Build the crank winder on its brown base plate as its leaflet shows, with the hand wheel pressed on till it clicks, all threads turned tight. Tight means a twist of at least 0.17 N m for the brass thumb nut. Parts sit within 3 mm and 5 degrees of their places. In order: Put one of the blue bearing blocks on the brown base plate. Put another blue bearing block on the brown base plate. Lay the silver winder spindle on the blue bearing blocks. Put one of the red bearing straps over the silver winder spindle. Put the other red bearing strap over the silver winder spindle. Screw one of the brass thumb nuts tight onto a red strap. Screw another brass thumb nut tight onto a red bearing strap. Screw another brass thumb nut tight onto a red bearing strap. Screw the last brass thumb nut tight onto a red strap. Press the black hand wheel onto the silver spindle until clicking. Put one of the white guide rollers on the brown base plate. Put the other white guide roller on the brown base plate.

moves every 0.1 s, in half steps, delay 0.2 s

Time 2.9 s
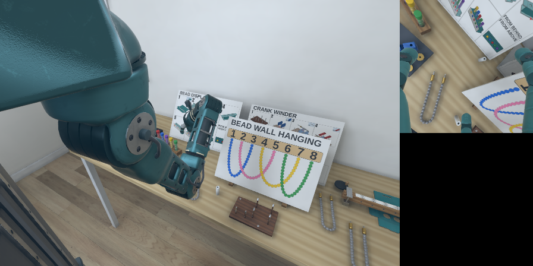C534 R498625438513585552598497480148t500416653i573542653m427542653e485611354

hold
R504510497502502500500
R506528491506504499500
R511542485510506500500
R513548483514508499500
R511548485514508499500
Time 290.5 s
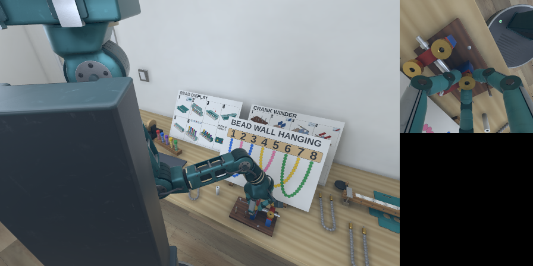C534 R547664367500600500400500505022t500482653i517510654m483510653e465611355

R500500503500614500500t500529481i464479470m536479471
R500498503500618500500m535480472
R499498501499618501500t500528483
R500498503499618501500i464479471
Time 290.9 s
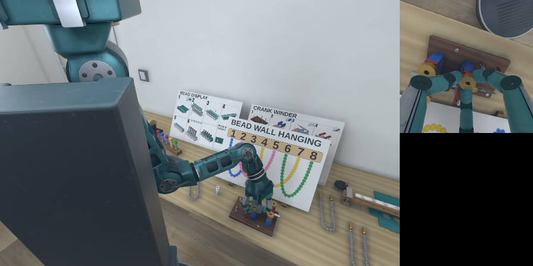C534 R548664367501600500434500575018t500485651i516509652m485509652e471610359

R502498504499614501500t500526484
R500498503499580501500
R502498504500536500500
Rt500527483i463479470m532482474
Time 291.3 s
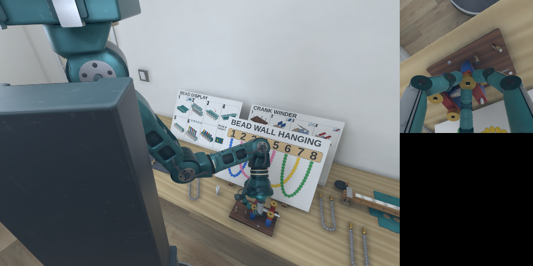C534 R548664367501600499507501600018t500484652i517510652m486508651e484604364

hold
Rt500523486i466481476m528485480
Rt500510495i484491492m513493493
Rt500499500i500500501m501500500
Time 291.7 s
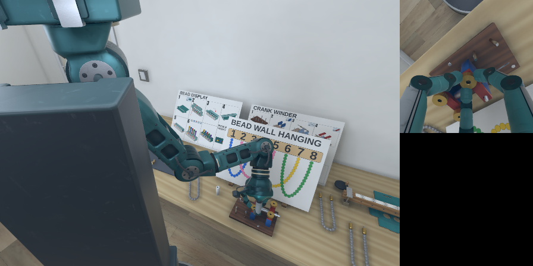C534 R548664367501600499515501599017t500485651i517510653m486508651e487603364

Rt500499500i501500500m499500500
Rt500499500i501501500m499501500
Rt500499499i501501499m498501499
Rt500497499i503502499m497502499
Rm497502499
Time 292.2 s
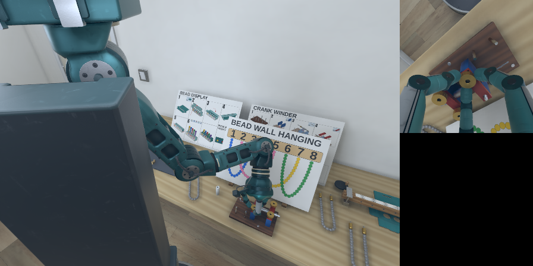C534 R548664367501600499515501599023t500481652i519511654m485509652e487603364

Ri502501500m498501500
hold
Rt500499501i499500500m499501501
Rt500498501m498501501
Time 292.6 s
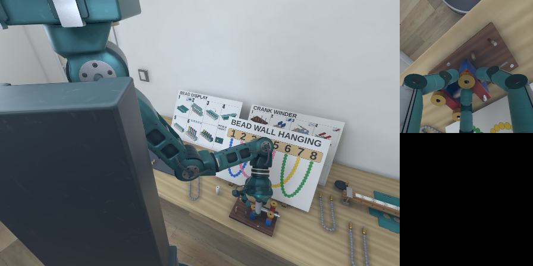C534 R548664367500600499515501599028t500479651i522513653m482510651e487603364

Rm498501501
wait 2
R500498500t500498500m498501500
R499494501
R492480506501492496500
R478466515502482491500
R452470532502472491500
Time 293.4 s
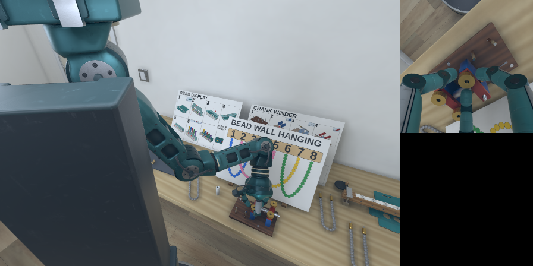C534 R548663367500600499515501599033t500475652i521512653m479512652e487603364

R429484552500462494500
R413496564499454499500
R408502570497452503500
R408506573498450506500
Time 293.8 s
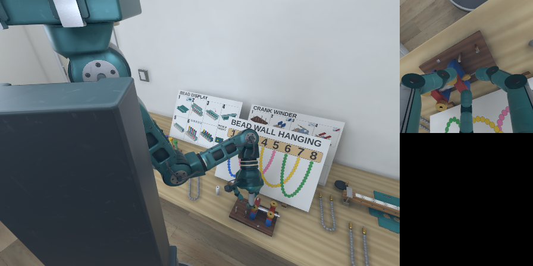C534 R541658372505600501500499600033t500475652i521512653m478513652e475608364

R408506573498446506500
R406504572498444506500
R408504570499444507500
R411506570500442506500
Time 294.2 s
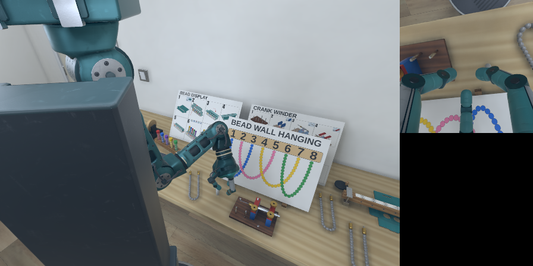C534 R520658389503600500460501592033t500475652i521512653m478513652e462611363

R412506569500440503500
R413506567500438503500
R415504569501438501500
R416504567501438501500
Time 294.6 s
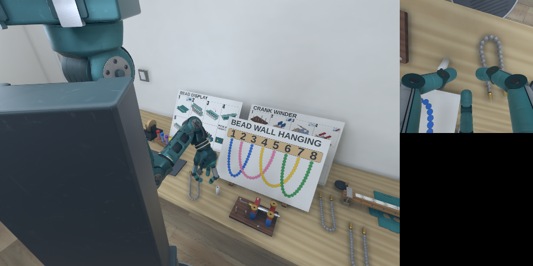C534 R501659404501600499426501568033t500475652i521512653m478513652e454612360

R417504566501438501500
R417506566502438504500
R416506567502438504500
R416504567501438501500
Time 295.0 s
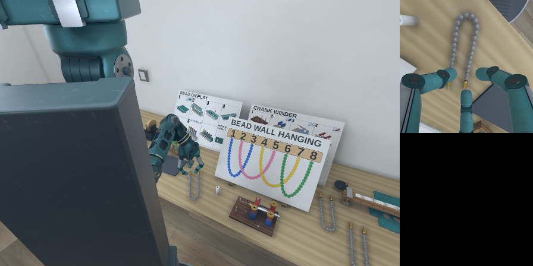C534 R483660418501600499404502529034t500475652i521512653m478513652e451612360

R416504567501438501500
R415504569501438501500
R412504569500438503500
R411504570500438503500
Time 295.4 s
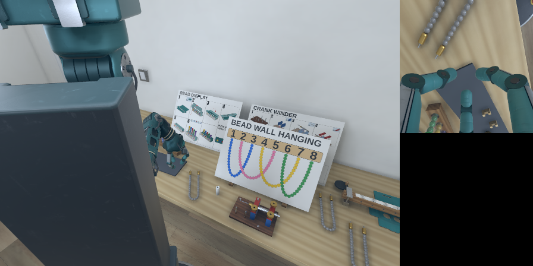C534 R466661431501600499401501484034t500475652i521512653m478513652e449612363

R409504572501440501500
R408506573503440503500
R407506575503440503500
R408504573500444503500
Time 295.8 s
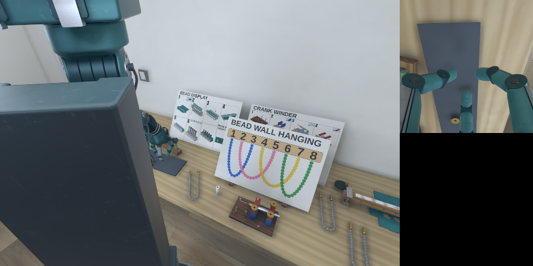C534 R447662446501600499418500443034t500475652i521512653m478513652e445610372

R412504569500448503500
R422504564501456501500
R431508556501464501500
R443510546501472501500
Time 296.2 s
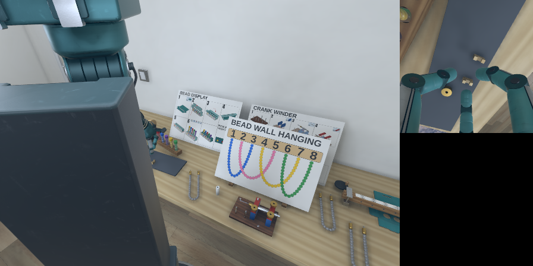C534 R428663461501600499447499415033t500475652i521512653m478513652e439606383

R455516535501478501500
R474520523501486501500
R487522512
R496516504501498501500
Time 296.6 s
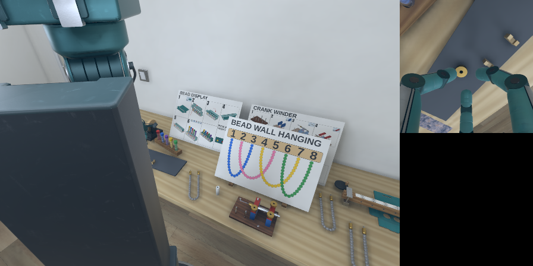C534 R416665471501600499468500405033t500475652i521512653m478513652e433601393

hold
hold
hold
R501514499
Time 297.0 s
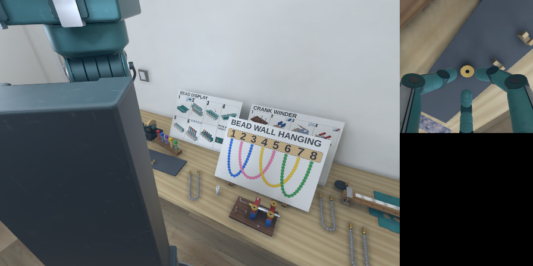C534 R414668472501600500471500404033t500475652i521512653m478513652e433599395

R503528497
R501534496
R501532499
R500526500
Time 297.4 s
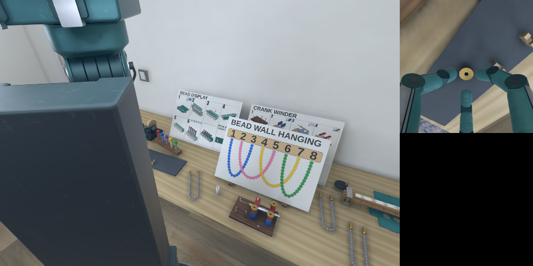C534 R414671472500600500471500404033t500475652i521512653m478513652e433599395

R500518500
hold
R500502500501500501500
hold
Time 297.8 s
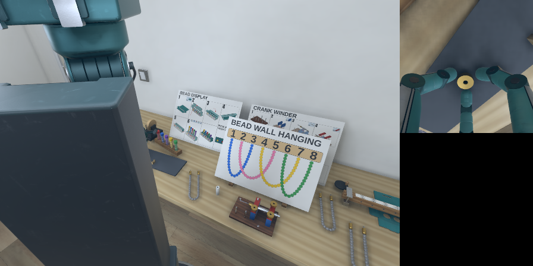C534 R415677472500600500471500404033t500475652i521512653m478513652e432598396

Rt500502500i497498499m501499500
Rt500505500i495497499m503498500
hold
Rt500505500i496498500m503498500
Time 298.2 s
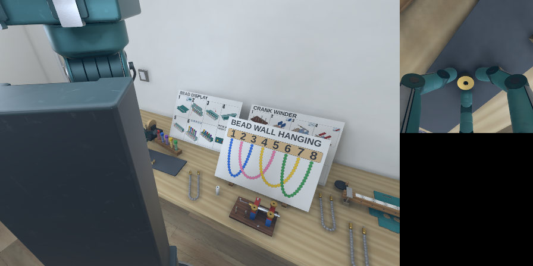C534 R415677472500600501471500404033t500475652i521512653m478513652e432598396

Rt500505500i497498500m503498500
Rt500505500i497498500m503498500
Rt500501500i499500500m499500500
Rt500503498i496497498m504498498
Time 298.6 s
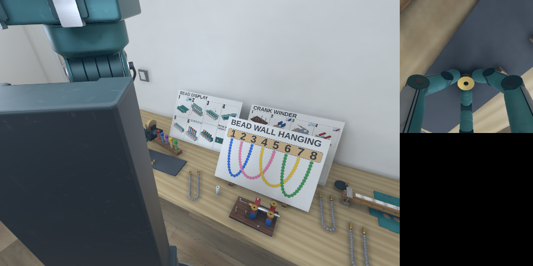C534 R415677472500600501471500404024t500480652i517510652m481511652e432598396

Rt500506497i491495496m508495496
Rt500506497i493496496m507496497
Rt500504498i495497497m505497498
hold
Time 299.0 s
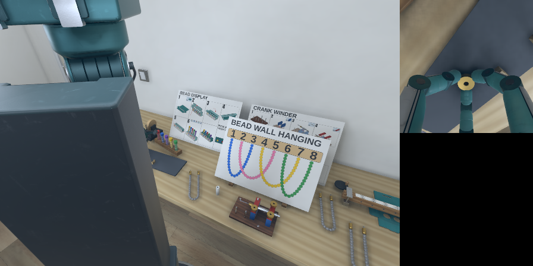C534 R415677472500600500471500404021t500482652i515509652m483510652e432598396

hold
R506472505500502500500
R512442513501506501500
R531424528507510504500t500505498i494497498
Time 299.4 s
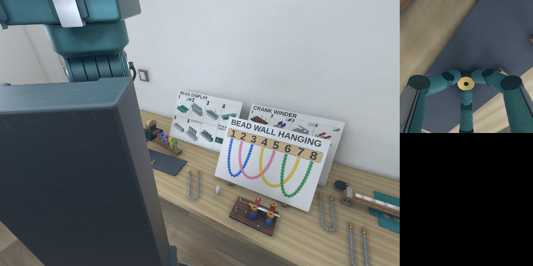C534 R415677472500600500470500404021t500482652i515509652m483510652e432599396

R553418537512516505500i494496497m506496497
R568412541514520505500t500506498i493496497
R576410538517522505500m507496497
R580410531517522505500
